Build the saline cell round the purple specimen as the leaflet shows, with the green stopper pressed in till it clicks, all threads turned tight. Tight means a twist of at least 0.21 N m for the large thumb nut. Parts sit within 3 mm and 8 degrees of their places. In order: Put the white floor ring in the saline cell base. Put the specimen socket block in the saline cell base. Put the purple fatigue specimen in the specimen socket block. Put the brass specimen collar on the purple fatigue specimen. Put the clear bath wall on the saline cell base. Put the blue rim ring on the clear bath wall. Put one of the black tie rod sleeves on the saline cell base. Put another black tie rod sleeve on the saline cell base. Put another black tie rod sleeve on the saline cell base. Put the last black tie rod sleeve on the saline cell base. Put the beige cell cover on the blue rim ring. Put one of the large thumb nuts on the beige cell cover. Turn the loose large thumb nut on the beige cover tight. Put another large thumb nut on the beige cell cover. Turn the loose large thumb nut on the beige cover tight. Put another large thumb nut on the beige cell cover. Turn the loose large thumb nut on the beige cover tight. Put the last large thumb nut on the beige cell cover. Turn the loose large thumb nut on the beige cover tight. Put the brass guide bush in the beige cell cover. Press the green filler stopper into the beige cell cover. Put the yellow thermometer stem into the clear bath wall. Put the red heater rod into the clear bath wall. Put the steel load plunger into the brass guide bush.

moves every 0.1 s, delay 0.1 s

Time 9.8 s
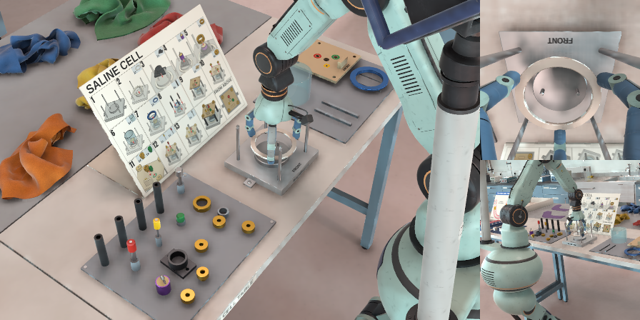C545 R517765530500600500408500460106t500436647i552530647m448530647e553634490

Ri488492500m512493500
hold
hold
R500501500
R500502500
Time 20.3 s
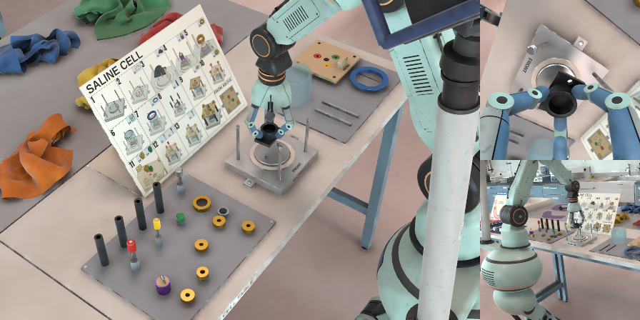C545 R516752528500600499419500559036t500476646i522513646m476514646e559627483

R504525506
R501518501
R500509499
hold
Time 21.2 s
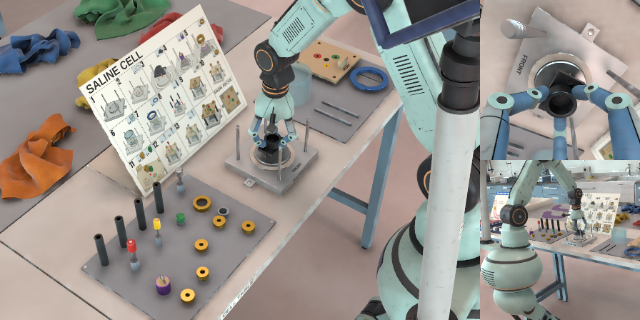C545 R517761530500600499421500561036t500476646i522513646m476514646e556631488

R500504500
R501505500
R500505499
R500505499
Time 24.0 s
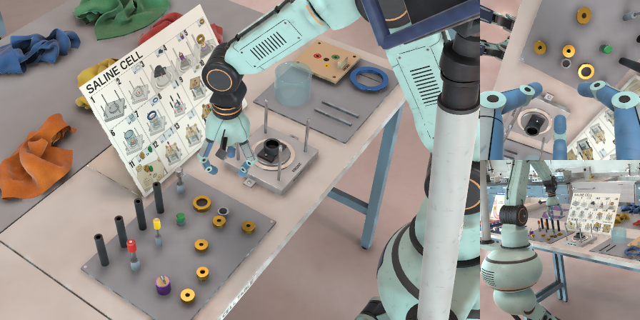C545 R488741484501600500420501561053t500466647i530517646m470517647e554624465

R470510453
R470510453500499501500
R471510453
R471511454
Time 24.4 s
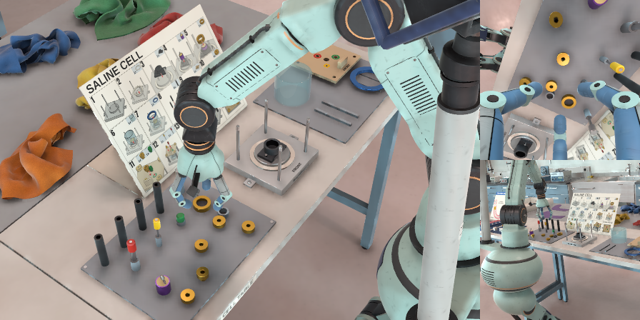C545 R475745463501600501420500560053t500466647i530517646m470517647e544629459

R471513454
R472514456
R472515457
R477515464
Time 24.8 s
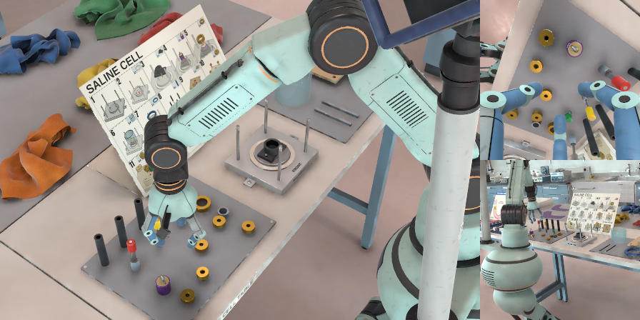C545 R463751444501600501420500560053t500466647i530517646m470517647e533637451

R482517472
R489517483
R496516494
R499510499
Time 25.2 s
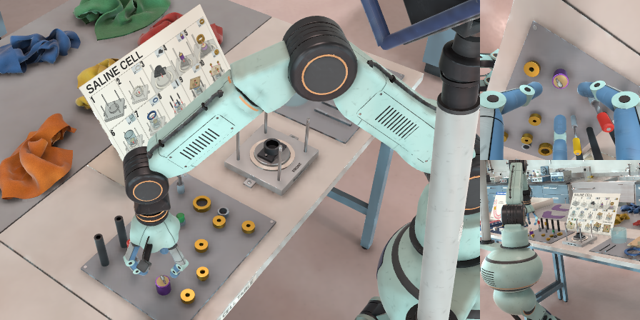C545 R457758435501600500420500560053t500466647i530517646m470517647e527643446

hold
R500500500
hold
R500501500t500504500i496498500m504498500
R500507498t500503499i496498499m505497499
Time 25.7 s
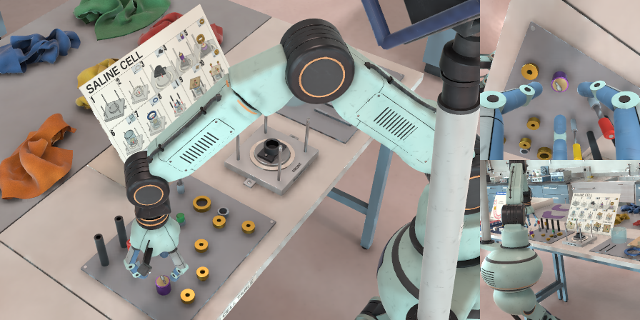C545 R457759435500600500420500560051t500466647i529517646m471517647e527644446

R500514497t500504500i497498500m503498500
R500518498t500504499i495497499m506497498
R500519499t500499500i501500500m500500501
R500517500t500504499i494496499m507496498
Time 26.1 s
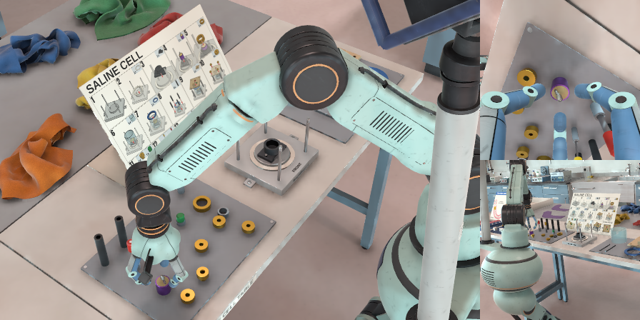C545 R457766435500600500420500560041t500471646i525514646m476514646e524647446

R500512500t500499501i501501501m498501501
R500506500
hold
hold
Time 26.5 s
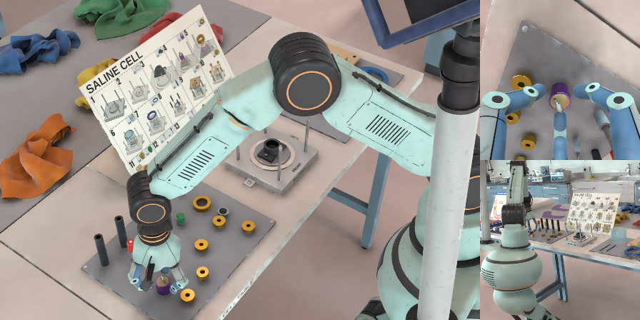C545 R457769435500600500420500560043t500470647i525515647m475515647e522649446

Rt500505500i496497500m504497500
Ri496497500m504497500
Rt500505500i496497500m504497500
Rt500505500i496497500m505498500
Rt500505500i496498500m504498500
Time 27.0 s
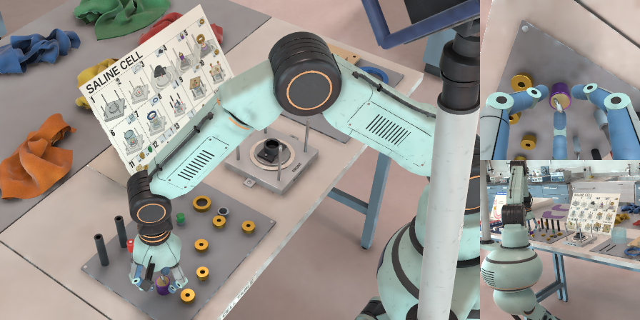C545 R457769435500600500420500560033t500475647i521512647m478512647e522649446

Rt500505500i496498500m505498500
Rt500505500i496498500m505497500
Rt500502499i497498499m503498499
Rt500506497i492495496m508495496
R500501500t500510495i487492493m513492493
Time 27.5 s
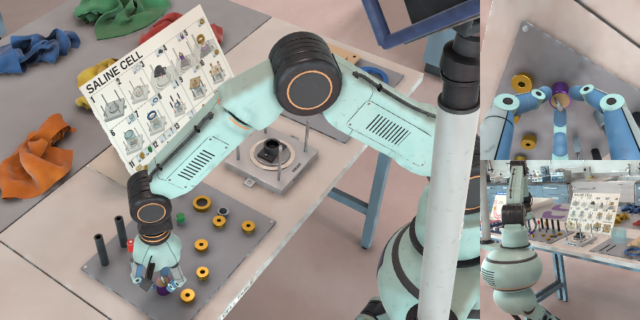C545 R457769435500600500420500560027t500479647i519511647m481511647e522649446

R500499500t500511495i486492493m514492492
R500490500
R502481502i487493493
R507476511500502500500
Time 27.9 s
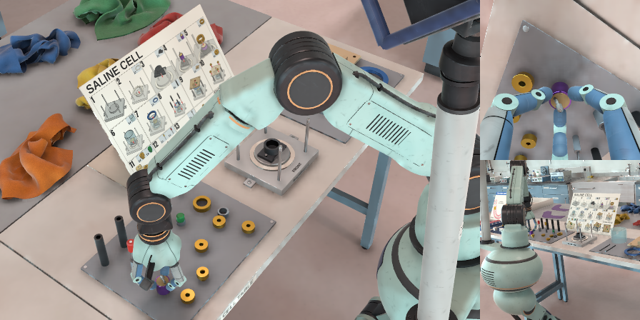C545 R457767435500600500420500560024t500480646i518510646m483510646e524646446

R513475521500506500500
R520477533500510500500
R524481541500514500500
R526485543500517499500
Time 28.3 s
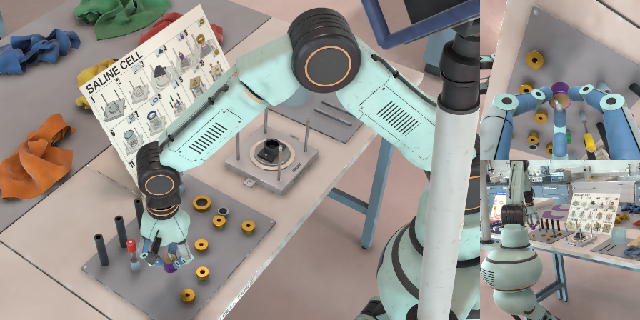C545 R464757445500600500427500568024t500480646i518510646m482510646e533637453

R526487543500519499500
R524490539500519499500
R524492538500519499500
R523494536501519500500
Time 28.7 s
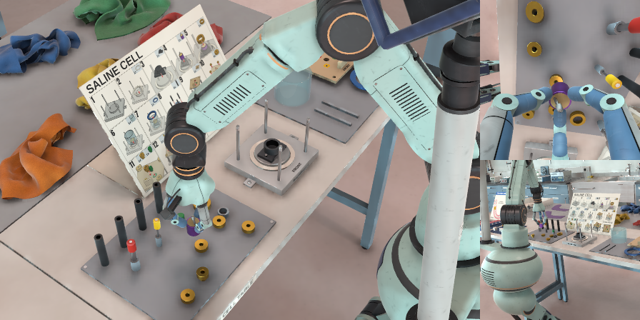C545 R475751463500600499449501586024t500480646i518510646m482510646e542630460

R521495535501519500500
R520495534500519499500
R520495533500519499500
R521496534501519499500
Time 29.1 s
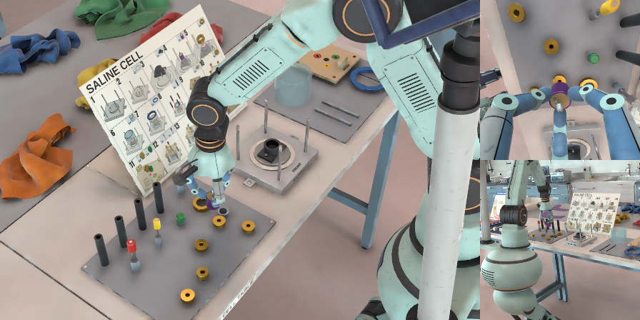C545 R485749479500600499476501597024t500480646i518510646m482510646e549627465

R521495534501519500500
R521496534500519500500
R521496534500519500500
R522498535501519499500
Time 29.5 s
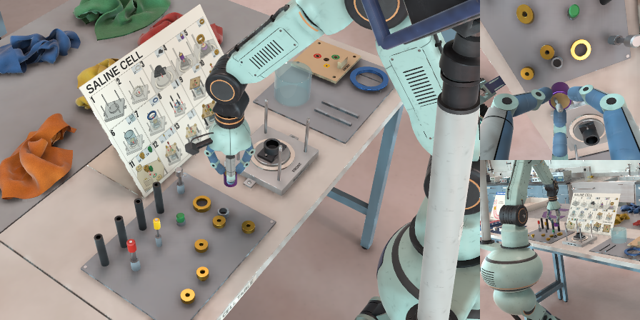C545 R494747493500600499504501600024t500480646i518510646m482510646e555625470

R522498537501519499500
R523498538500519500500
R525499541500519500500
R526502543501518499500
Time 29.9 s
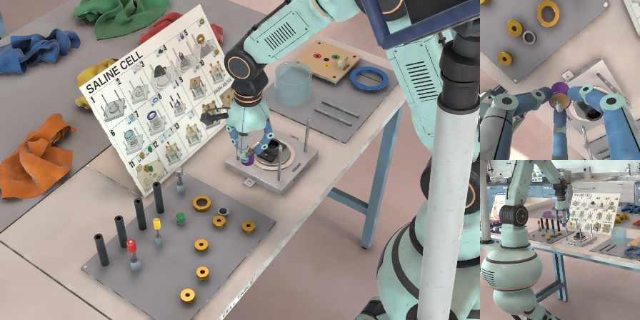C545 R505746510500600499533501594024t500480646i518510646m482510646e559624475

R525505542501516499500
R522510537501512500500
R518514529501509500500
R510516517
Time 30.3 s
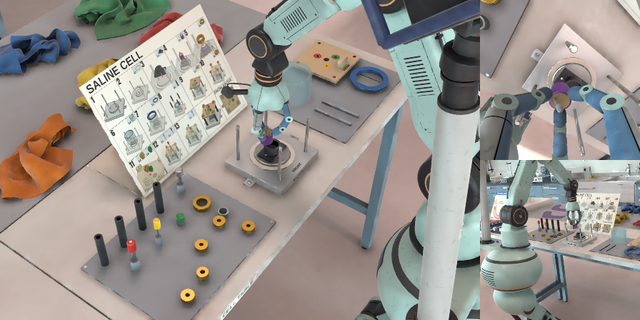C545 R515749527500600499552501585024t500480646i518510646m482510646e560626482

R504516508500502499500
R501510502
hold
hold
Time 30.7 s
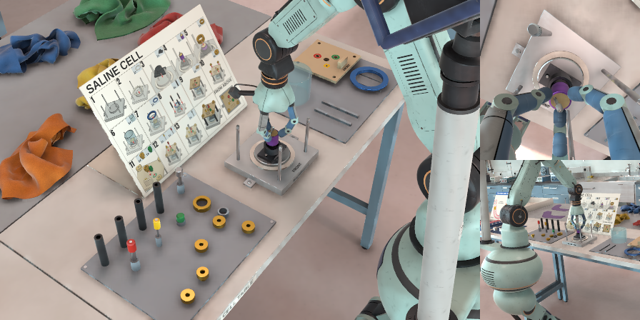C545 R517755530500600499555500583024t500480646i518510646m482510646e558629485

hold
R500501500501498501500
R500503500501496501500
R501505499500496500500
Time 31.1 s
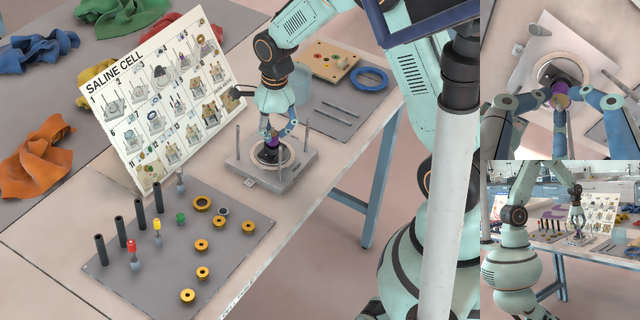C545 R517755530500600500554500584024t500480646i518510646m482510646e558629485

R500506499500498500500
R500506500
R500506500
R500506500
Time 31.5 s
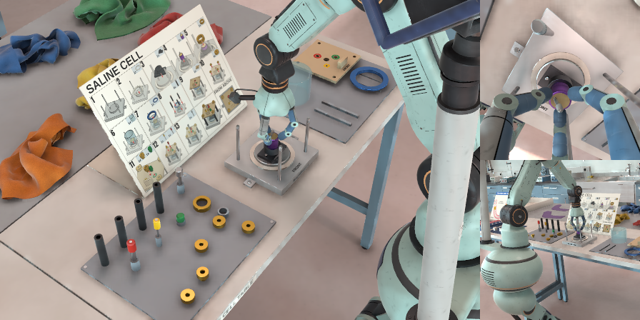C545 R517758530500600500551500586024t500480646i518510646m482510646e557630486

R500505500
R500505500
R500506500
R500504500
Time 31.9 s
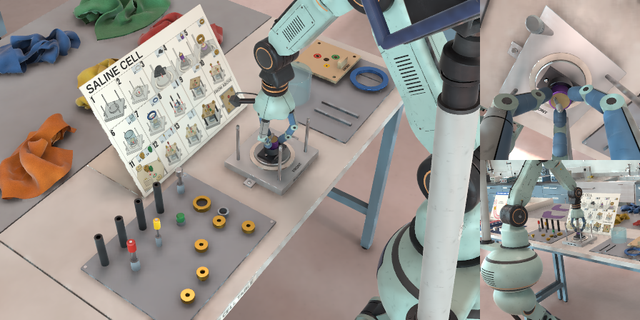C545 R517760530500600500551500586024t500480646i518510646m482510646e556631487

hold
R500500500
hold
hold
Rt500505498i493497497m507496497
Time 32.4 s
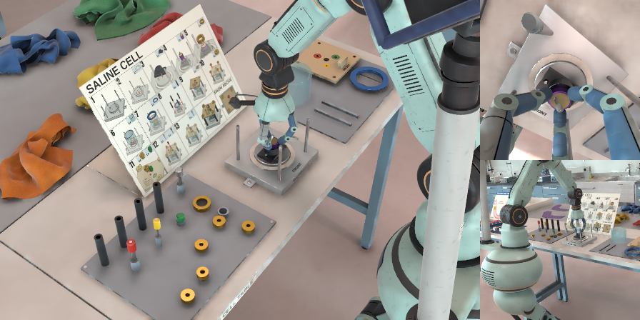C545 R517761530500600500551500586025t500480646i518510646m482510646e556631488

R500499500t500501500i499500500m501500500
Rt500498500i502501500m498501500
R500497500t500496500i504502500m497502500
R500490500t500489500i509505500m491505500
R500482500t500485500i512507500m488507500
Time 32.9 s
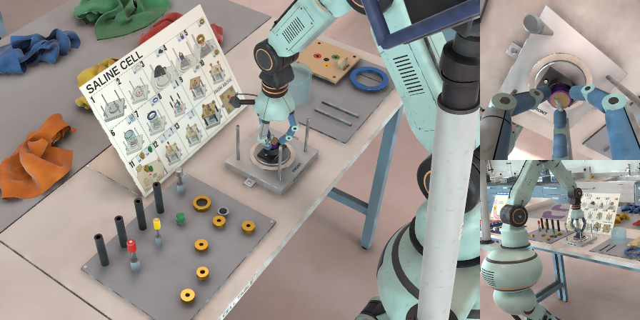C545 R517759530500600500551500586034t500475647i522512646m479512647e557630487

R499474499t500489500i509506500
R497468497500499500500m494503500
R491467490500496500500
R483471483500493500500
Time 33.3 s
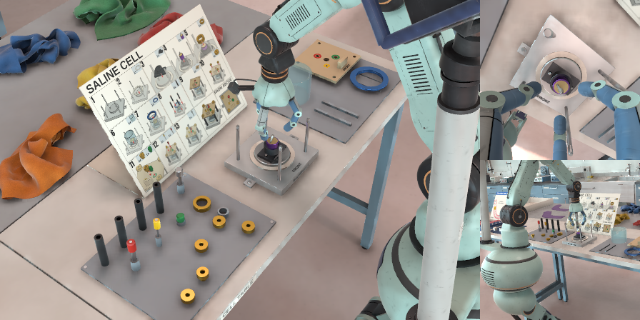C545 R515746528499600501549500587055t500464647i531518646m469518647e562625480

R475480477499489499500
R471489473499485499500
R469496472500483500500
R471501473500482500500
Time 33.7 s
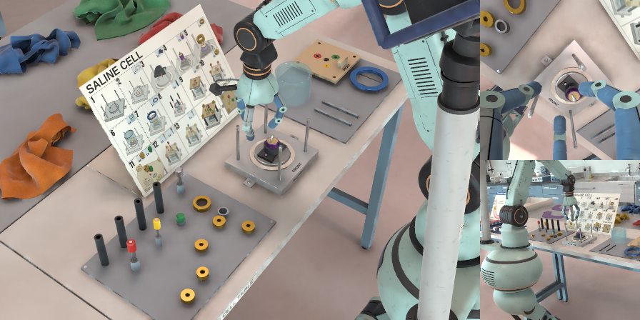C545 R503740517500600501530499595055t500464647i531518646m469518647e559624475

R473504475499482500500
R473506476499482500500
R473509475500482500500
R472512474500483501500
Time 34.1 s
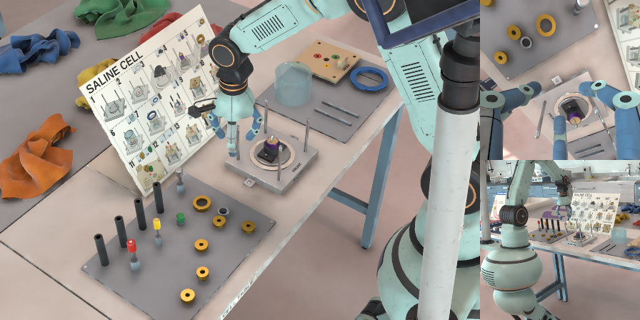C545 R491742506501600500503499600055t500464647i531518646m469518647e553627473

R471517472499483501500
R470522473499484500500
R474529476500488500500
R479535481500492501500
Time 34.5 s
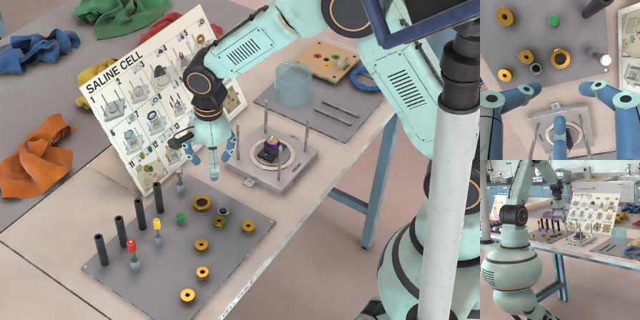C545 R479752495501600500481500598056t500464647i531518646m469518647e542633472

R487535488500495501500
R495532495
R499526499
R500518500
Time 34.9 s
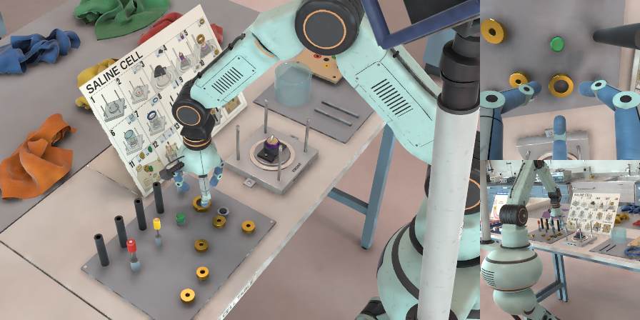C545 R475766492501600500476500597056t500464647i531518646m469518647e534641473

R500509500
hold
hold
R500506501
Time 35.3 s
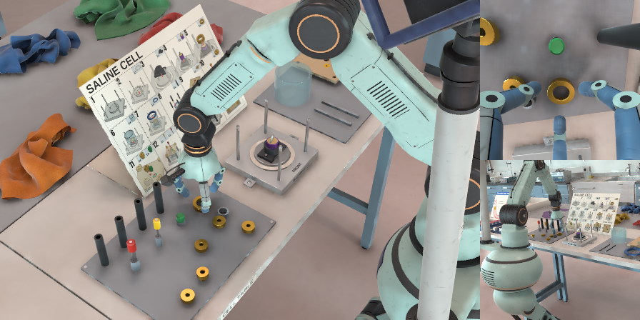C545 R475768492500600500476500597056t500464647i531518646m469518647e533642473

R499512501
R499514501
R500511500
R500506500
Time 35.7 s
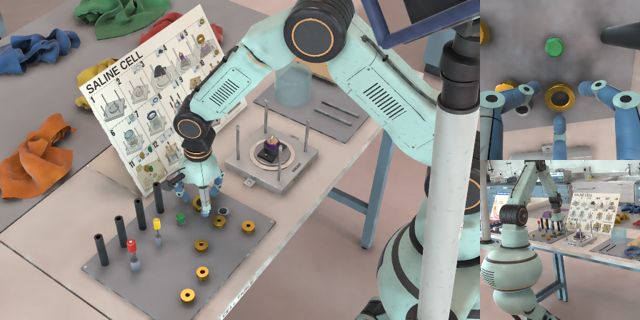C545 R475774492500600500476500597056t500464647i531518646m469518647e530645474

hold
R500500500
hold
Rt500505500i496497500m505498500
hold
Rt500505500m505498500
